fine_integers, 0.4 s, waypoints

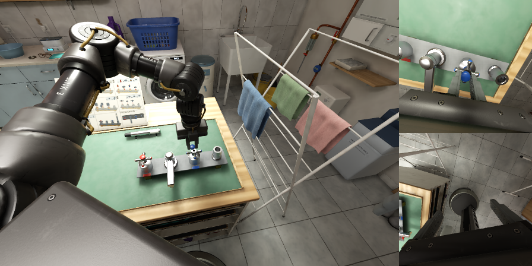R 340 -300 325, 0 0 -100, -43 -90 0, 110. L 479 229 151, 0 0 -100, 59 -81 0, 20. Base. Camera 124 33 646, 63 29 -72, 42 -91 0
34034,-30032,32535,-30660,6851,70,11000,47856,22936,15096,-29810,-9782,-19,2048,0,0,0

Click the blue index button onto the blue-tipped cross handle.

34014,-29921,32562,-30658,6945,43,11000,47881,22356,14869,-29872,-9812,-22,15,3,1,-9
